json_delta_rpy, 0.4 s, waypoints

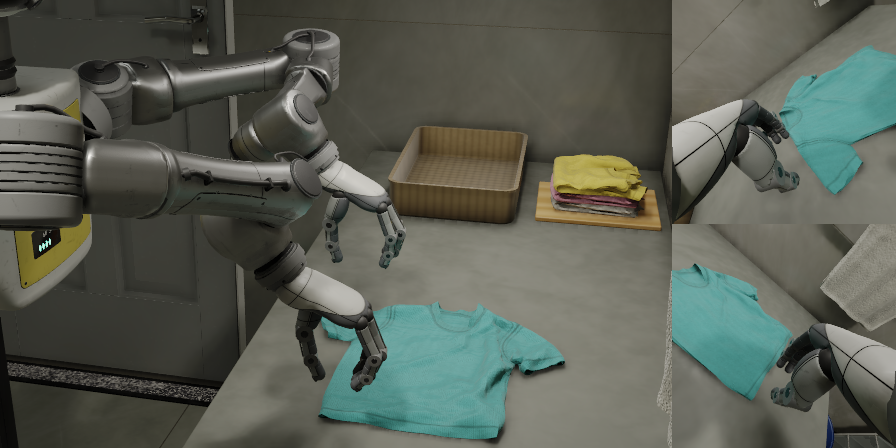R 578 -164 82, 1 1 -100, 99 11 1, 32, tips 15 26 134, 25 75 136, 7 75 135, -11 75 131. L 545 144 98, 1 0 -100, -99 -10 -1, 56, tips 13 -15 134, 25 -86 136, 6 -87 136, -12 -87 132. Base. Camera 810 -1219 726, -20 90 -38, 98 22 0

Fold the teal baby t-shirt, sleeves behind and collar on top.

{"right": {"position": {"x": -3.0, "y": 15.0, "z": -11.2}, "rotation": {"roll": -0.1, "pitch": 0.0, "yaw": -2.4}, "thumb": {"thumb_x": -0.2, "thumb_y": 0.1, "thumb_z": 0.0}, "index": {"index_x": 0.0, "index_y": -0.1, "index_z": 0.0}, "middle": {"middle_x": 0.0, "middle_y": 0.6, "middle_z": -0.1}, "ring": {"ring_x": -0.3, "ring_y": -0.2, "ring_z": 0.7}}, "left": {"position": {"x": -12.6, "y": -15.1, "z": -15.8}, "rotation": {"roll": 0.0, "pitch": -0.4, "yaw": 4.7}, "grip": 0.35, "thumb": {"thumb_x": 1.0, "thumb_y": -8.2, "thumb_z": -0.1}, "index": {"index_x": 0.0, "index_y": 10.1, "index_z": 0.0}, "middle": {"middle_x": 0.0, "middle_y": 11.0, "middle_z": 0.0}, "ring": {"ring_x": 0.0, "ring_y": 11.0, "ring_z": 0.1}}, "base": {"forward": 0.0, "left": 0.2, "turn_left": 0.0}}
